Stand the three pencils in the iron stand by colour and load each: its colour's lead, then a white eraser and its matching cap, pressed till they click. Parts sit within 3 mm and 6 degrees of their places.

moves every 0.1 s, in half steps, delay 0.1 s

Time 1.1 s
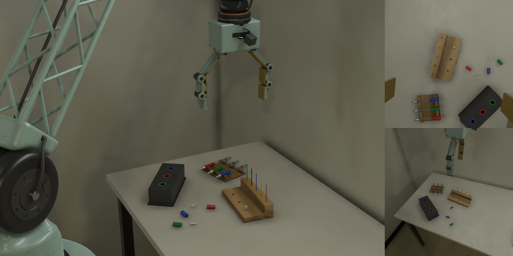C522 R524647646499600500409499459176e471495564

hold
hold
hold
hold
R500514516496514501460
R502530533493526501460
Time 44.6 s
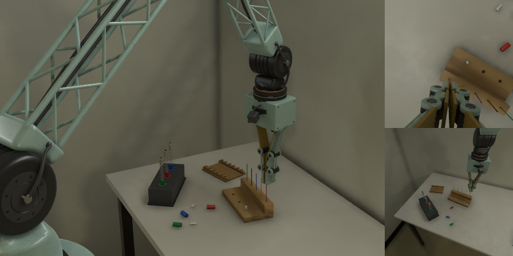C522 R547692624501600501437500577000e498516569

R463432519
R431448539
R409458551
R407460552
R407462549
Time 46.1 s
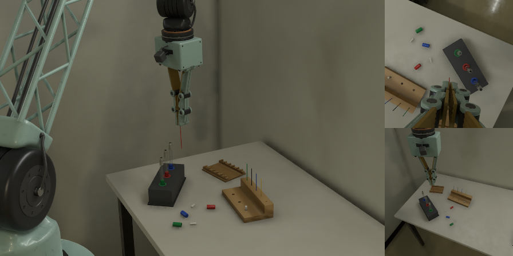C522 R484660658501600500437501577000e453497576

R443506532
R468516518
R490522506
R502516499
hold
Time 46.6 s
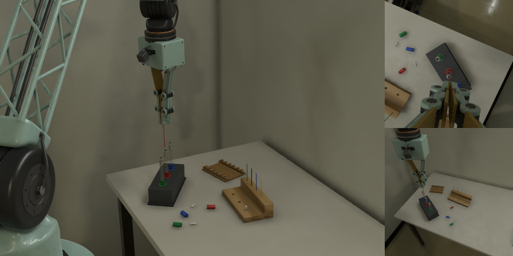C522 R474663664500600500437501577000e447499580

hold
hold
R503506503498500501500
R504510505
R504518505498500501500
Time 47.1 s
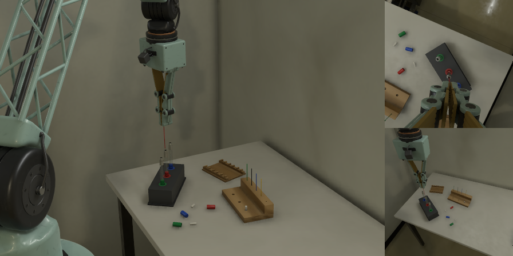C522 R474664664500600500437500577000e447499581

R501522502
R500528500
R499534498
R500542500500500500500
R500550500
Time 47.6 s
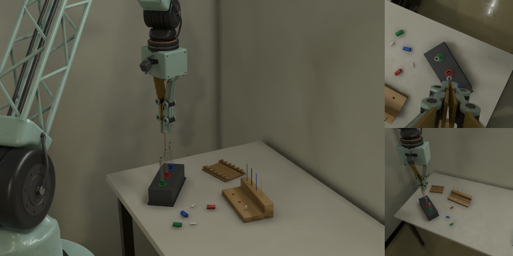C522 R474671664499600499437500577000e449503584

R500556500
R502554499
R502538499
R500522500
R500510500
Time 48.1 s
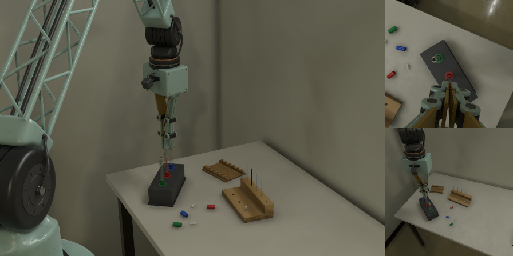C522 R475683664499600499437500577000e451510590

R500504500
hold
hold
R500500500500500500510
R500500500500500500508
hold
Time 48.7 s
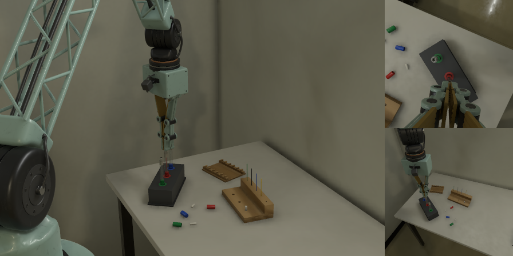C522 R475684664499600499437500577000e451511591

hold
hold
hold
hold
hold
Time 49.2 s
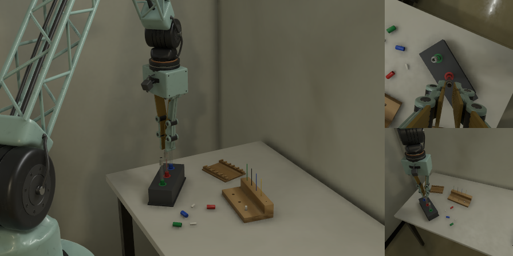C522 R475684664499600499437500577014e451511591

R500488500
R506478498
R535472488
R568480475500498500500
R593490466
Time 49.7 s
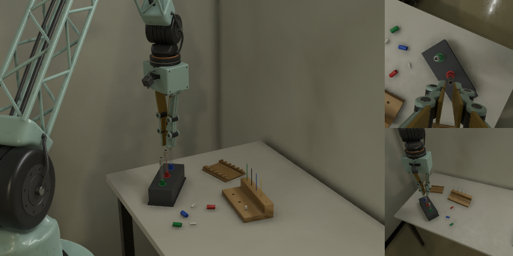C522 R477680663500600499437500577014e452508589

R600498463500500500500
R603504463502502499500
R603508463500504497500
R603510463500504497500
R602516464499504498500
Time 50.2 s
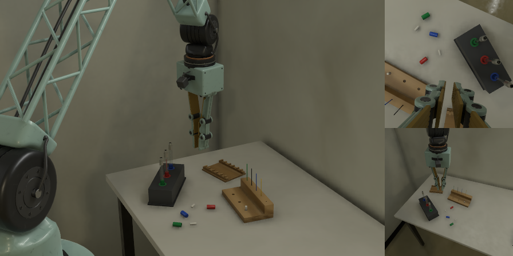C522 R502679654499600500437499578014e467508582

R603518463
R602520464500502497500
R599522464
R594524465
R577526472499498496500
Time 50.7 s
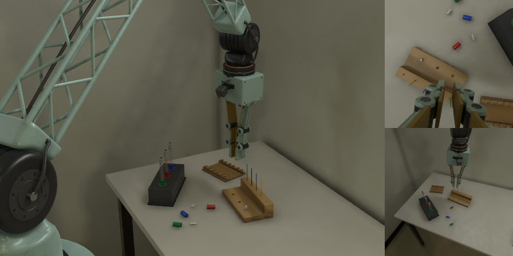C522 R529684645498600500439499579014e484514577

R557524480499496496500
R529524491
R509526498
R498516501
hold
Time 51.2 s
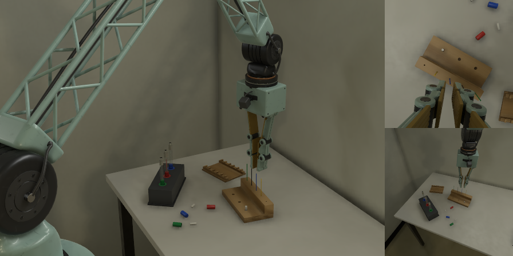C522 R541691640499600500437499578014e493520577

hold
hold
R501512502
R503524503502498499500
R500530503
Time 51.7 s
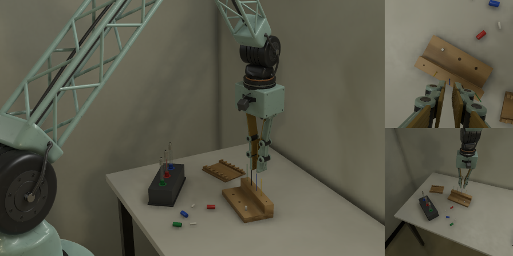C522 R541692640500600500437500578014e493520577

R498524501500500500500
R500514500
R500508500
hold
R500500500500500500486
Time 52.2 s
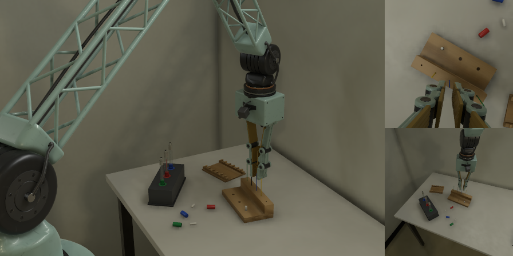C522 R541697641500600500437500578014e494523579

hold
hold
hold
hold
hold
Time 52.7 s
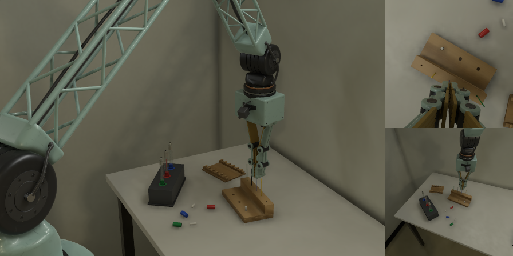C522 R541697641500600500437500578000e494524579

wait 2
R500484500
R500464500
R500438500
R493428504500498500500
R463432522500494500500
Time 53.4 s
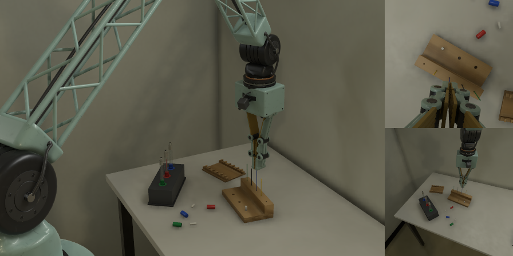C522 R541689641500600500437500578000e492519577

R429442541498490501500
R410454552497488500500
R406456553497488500500
R407456555501490502500
R407456555500492503500
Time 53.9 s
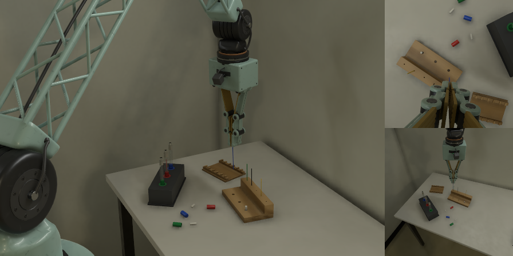C522 R522674652502600500430502571000e478510578

R407460552500492503500
R407462555500492503500
R404464555501492504500
R404466557501490504500
R403472556500490503500
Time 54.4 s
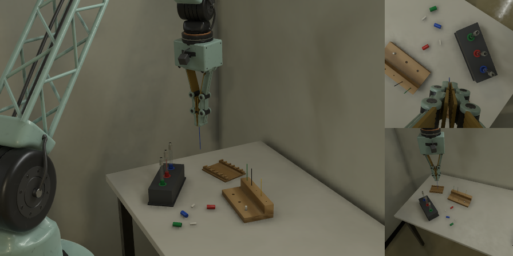C522 R498664666501600500425501566000e461505581

R406476553501490502500
R419488547501488502500
R438500536503488503500
R467516521
R490522506
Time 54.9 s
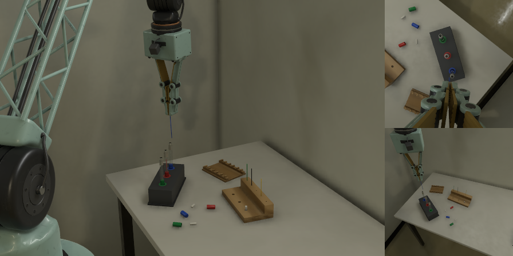C522 R477660677501600499419502559000e448505587

R500518500
R502506499
hold
hold
R503506503497500500500
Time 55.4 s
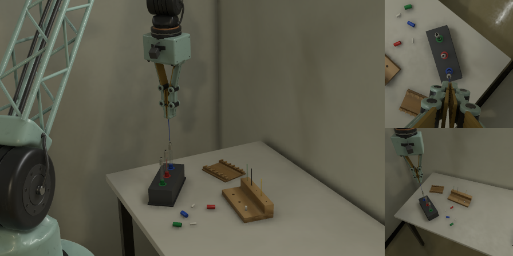C522 R477663678500600500419500559000e449507588

R504512505496500501500
R504518505497500503500
R501522502
R500528500
R500534500
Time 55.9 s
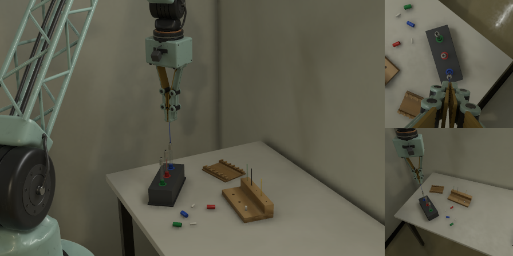C522 R477667678499600498419500559000e450510590

R500542500
R500550500
R500556500
R500552500
R500538500
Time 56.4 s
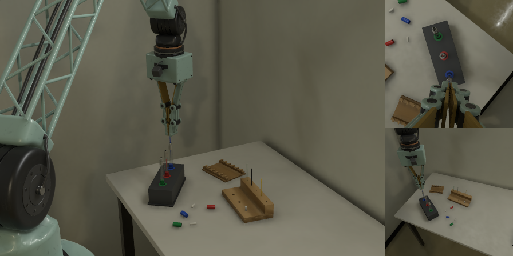C522 R477679678499600498419500559000e451516595

R500524500
R500510500
hold
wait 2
R500500500500500500510
R500500500500500500508
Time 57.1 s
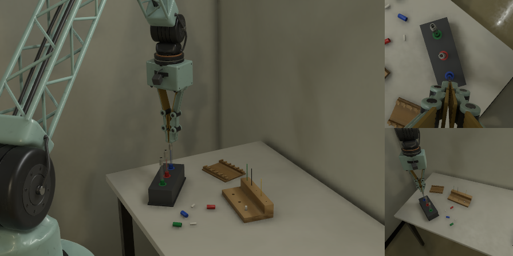C522 R477684678499600499419500559000e452518597

hold
hold
hold
hold
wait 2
R500488500
